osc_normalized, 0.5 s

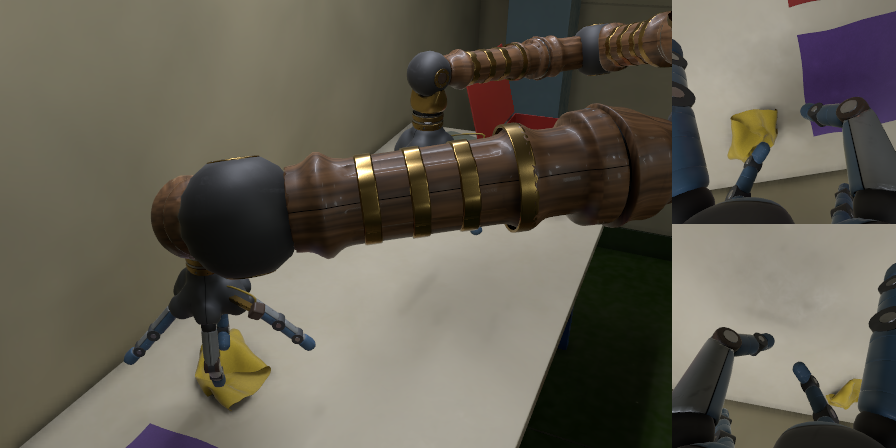R 571 -267 229, 0 0 -100, 49 87 0, 45, tips 0 -32 179, 146 0 158, 0 32 178, -146 0 157. L 740 225 149, 0 0 -100, -52 86 0, 69, tips 0 45 179, 146 0 157, 0 -44 179, -145 0 159. Base. Camera 136 910 870, 42 -77 -47, -89 -46 -4

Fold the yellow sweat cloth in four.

[0.001, -0.001, -0.001, 0.000, 0.000, 0.000, 0.54, 0.000, 0.000, 0.000, 0.000, 0.000, 0.000, 0.000, 0.000, 0.000, 0.000, 0.000, 0.000, 0.098, -0.143, -0.347, -0.005, -0.014, -0.429, 0.48, 0.000, -0.080, -0.016, -0.014, 0.000, 0.016, 0.000, 0.089, -0.018, 0.012, 0.000, 0.007, 0.000, 0.000, 0.000]
